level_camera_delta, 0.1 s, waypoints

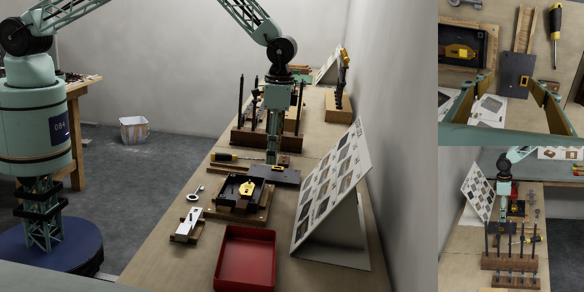R 204 496 1266, 1 100 0, 23 0 97, 102. Base. Camera 1362, 1 35 93, 100 -4 0

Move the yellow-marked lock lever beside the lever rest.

R461495429500498501500 B500500500
